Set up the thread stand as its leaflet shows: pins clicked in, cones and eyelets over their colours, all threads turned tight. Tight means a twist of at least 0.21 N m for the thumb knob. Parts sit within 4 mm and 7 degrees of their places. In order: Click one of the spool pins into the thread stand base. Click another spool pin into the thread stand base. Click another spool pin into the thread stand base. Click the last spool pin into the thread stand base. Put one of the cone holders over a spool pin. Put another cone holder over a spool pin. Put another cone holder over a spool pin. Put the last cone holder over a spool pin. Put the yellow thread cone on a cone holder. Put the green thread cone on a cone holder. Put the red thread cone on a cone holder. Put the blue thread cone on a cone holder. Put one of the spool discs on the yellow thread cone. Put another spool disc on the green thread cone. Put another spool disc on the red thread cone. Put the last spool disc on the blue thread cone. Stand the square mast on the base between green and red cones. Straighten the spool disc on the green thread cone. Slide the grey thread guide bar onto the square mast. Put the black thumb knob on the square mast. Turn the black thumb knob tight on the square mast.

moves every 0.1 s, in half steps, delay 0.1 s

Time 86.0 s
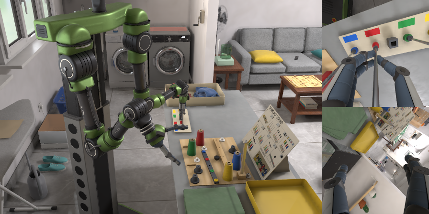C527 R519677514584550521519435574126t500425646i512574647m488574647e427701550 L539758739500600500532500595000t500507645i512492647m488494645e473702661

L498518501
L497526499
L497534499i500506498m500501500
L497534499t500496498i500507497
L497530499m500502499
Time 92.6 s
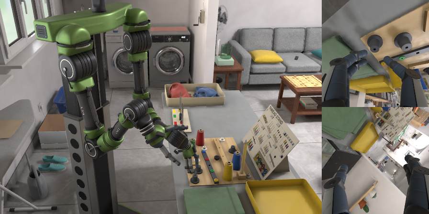C527 R519677514584550521519435574126t500425646i512574647m488574647e427701550 L544764585531594483548499588036t500528645i512474646m488474646e471702652

hold
hold
hold
hold
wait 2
L501510504
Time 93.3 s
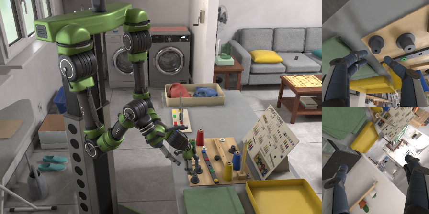C527 R519677514584549521519435574126t500425646i512574647m488574647e427701550 L544765585531594483549500587036t500528645i512474646m488474646e472702651

L501524504
L501540504
L501546504
L501542502
L499532503
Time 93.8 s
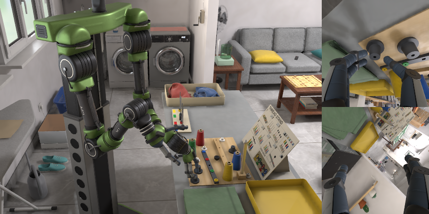C527 R519677514584549521519435574126t500425646i512574647m488574647e427701550 L545772585531594483549500587036t500528645i512474646m488474646e472702650

L498518501
hold
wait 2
Lt500497500i500504500m500504500
Lt500492500i500507500m500507500
Lt500497500i500502500m500502500
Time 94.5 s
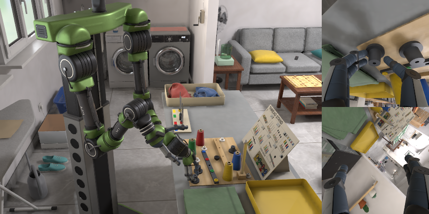C527 R519677514584549521519435574126t500425646i512574647m488574647e427701550 L545775585531594483549500587035t500527645i512475646m488475646e473702650

Lt500498500i500502500m500502500
Lt500496500i500504500m500505500
Lm500505500
Lt500496500i500505500m500504500
Lt500499499i500501499m500501499
L499500503t500495498i500503499m500503499
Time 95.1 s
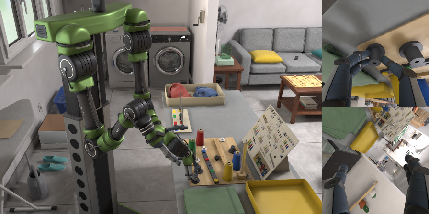C527 R519677514584549521519435574126t500425646i512574647m488574647e427701550 L545775585531594483549500587022t500520646i512481647m488481647e473702650

Lt500492497i500505498m500505498
hold
Li500506498m500507498
hold
hold
L498482501m500506498
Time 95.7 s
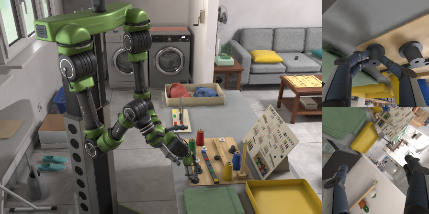C527 R519677514584549521519435574126t500425646i512574647m488574647e427701550 L545775585531594483549500587020t500519645i512481646m488482646e473702650

L500464506499498498500
L503438528
L509424558500496500500
L513422588500494500500
L518428608500490500500
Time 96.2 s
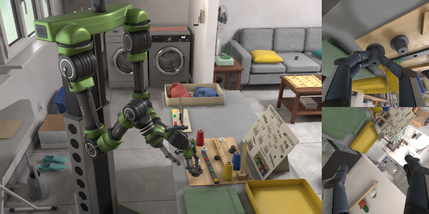C527 R519677514584549521519435574126t500425646i512574647m488574647e427701550 L546765591532593483547500588020t500519645i512481646m488482646e470702654

L520438620500490500500
L520444624500490500500
L520448626502490499500
L518448625501490497500
L516450626501490497500
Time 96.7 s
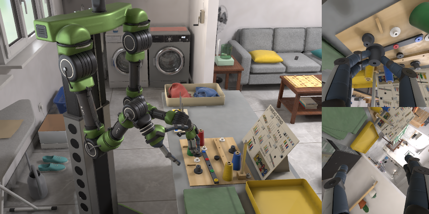C527 R519677514584549521519435574126t500425646i512574647m488574647e427701550 L551752617532593485541501591020t500519645i512481646m488482646e460702664

L512452627501490497500
L509456630502490499500
L507458631502488499500
L502460630502488499500
L501460631502490499500
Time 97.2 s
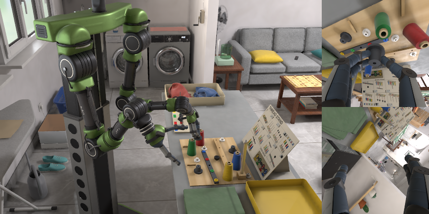C527 R519677514584549521519435574126t500425646i512574647m488574647e427701550 L553742645534593487534500594020t500519645i512481646m488482646e449700664

L497464632502490499500
L495464633502490499500
L492466632502488499500
L490468632500490500500
L489470633500490500500
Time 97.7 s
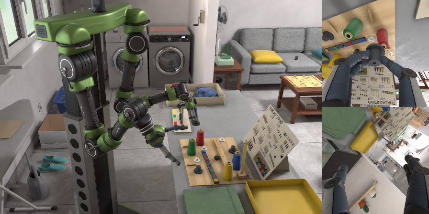C527 R519677514584549521519435574126t500425646i512574647m488574647e427701550 L553734673534593490527500596020t500519645i512481646m488482646e444699655

L487472635502490499500
L485474634502488499500
L483474635502490499500
L480476634502490499500
L479476634502490499500
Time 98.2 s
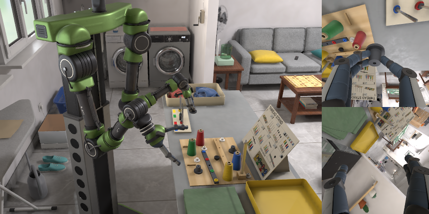C527 R519677514584549521519435574126t500425646i512574647m488574647e427701550 L550728702535593492520501598020t500519645i512481646m488482646e454701649

L479476634502490499500
L476478633500490500500
L476478633500490500500
L473480632501490502500
L474480634503490501500
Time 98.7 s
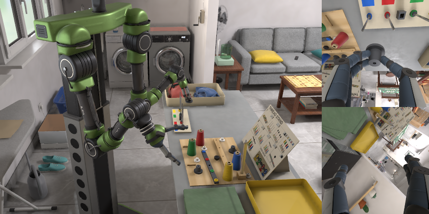C527 R519677514584549521519435574126t500425646i512574647m488574647e427701550 L546724732536593494513501599020t500519645i512481646m488482646e468702656

L472480632503488501500
L472480632502488499500
L472480632502490499500
L472480632502490499500
L473482632502490499500
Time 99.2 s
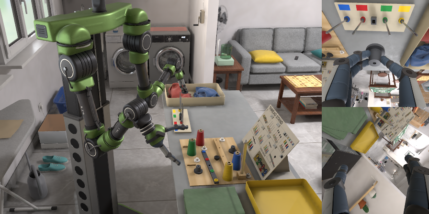C527 R519677515584550521519435574126t500425646i512574647m488574647e427701550 L541720761536593498505500600020t500519645i512481646m488482646e478700673

L473488630500490500500
L474496621500490500500
L479508592
L486516558
L492516526
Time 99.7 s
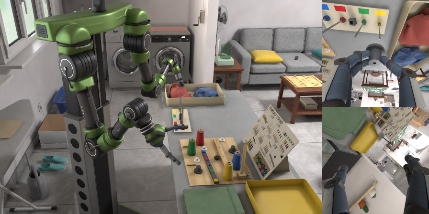C527 R519677515584550521519435574126t500425646i512574647m488574647e427701550 L536720786536593499499501600020t500519645i512481646m488482646e484694692

L494506508502498499500
hold
L497498499
hold
hold
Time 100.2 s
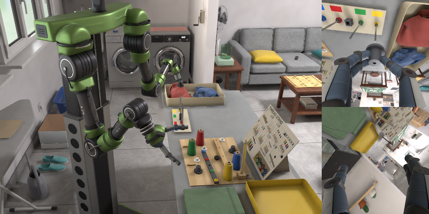C527 R519677514584550521519435574126t500425646i512574647m488574647e427701550 L536721788536593500498500600020t500519645i512481646m488482646e484693694

hold
hold
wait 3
L495498498
hold
hold
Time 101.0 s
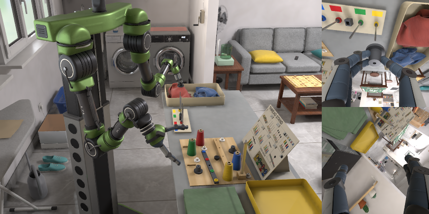C527 R519677515584550521519435574126t500425646i512574647m488574647e427701550 L536721788536593500498500600020t500519645i512481646m488482646e484693694

hold
L497512497501500502500
L497528497
L496544495499500504500
L494548496499500504500
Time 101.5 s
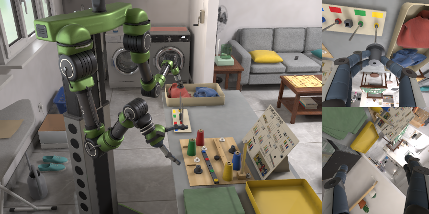C527 R519677515584550521519435574126t500425646i512574647m488574647e427701550 L535724788535594501498500600020t500519645i512481646m488482646e484694693

L495542498
L497532497
L497526499
L497526499
L500532500
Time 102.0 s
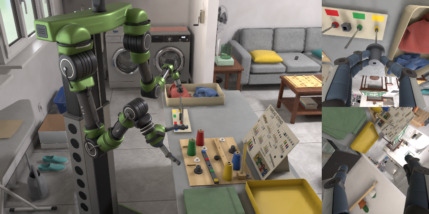C527 R519677515584550521519435574126t500425646i512574647m488574647e427701550 L535733788533594500498500600020t500519645i512481646m488482646e483694692

L500542500
L500558500
L498574501
L497594499
L497606499
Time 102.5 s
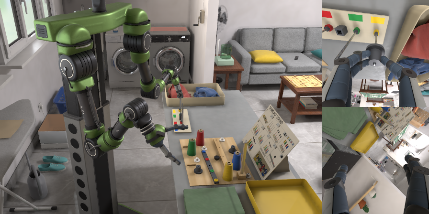C527 R519677515584550521519435574126t500425646i512574647m488574647e427701550 L536745788533594500498501600020t500519645i512481646m488482646e483695691

L497604499
L497592499
L497568499
L496546499
hold
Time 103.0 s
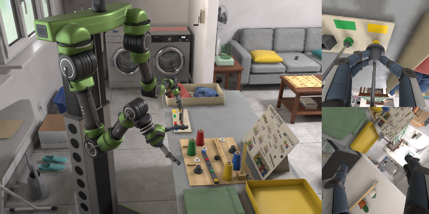C527 R519677515584550521519435574126t500425646i512574647m488574647e428701550 L536765788533594500498501600020t500519645i512481646m488482646e484694693

L496506499
hold
L497498499
hold
Lt500495499i500504499m500505499
Lt500498500i500502500m500502500
